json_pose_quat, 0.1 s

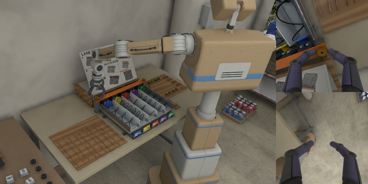R 462 -404 184, 0 0 -100, 1 -100 0, 45, tips 0 -31 145, 0 31 146. L 252 674 118, 0 0 -100, -18 98 0, 34, tips 0 25 146, 0 -25 146. Base. Camera -1148 823 1105, 80 -24 -55, -23 -97 9
{"right": {"position": [0.462, -0.404, 0.184], "rotation": [0.002, 1.000, 0.003, 0.001], "gripper": 0.045, "thumb": [0.000, -0.031, 0.145], "index": [0.000, 0.031, 0.146]}, "left": {"position": [0.252, 0.674, 0.118], "rotation": [0.000, -0.091, 0.996, 0.000], "gripper": 0.034, "thumb": [0.000, 0.025, 0.146], "index": [0.000, -0.025, 0.146]}, "base": [0.000, 0.000, 0.000]}

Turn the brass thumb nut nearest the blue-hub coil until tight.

{"right": {"position": [0.462, -0.404, 0.185], "rotation": [0.001, 1.000, 0.003, 0.001]}, "left": {"position": [0.252, 0.675, 0.118], "rotation": [0.000, -0.355, 0.935, 0.000], "thumb": [0.000, 0.026, 0.146], "index": [0.000, -0.026, 0.146]}}
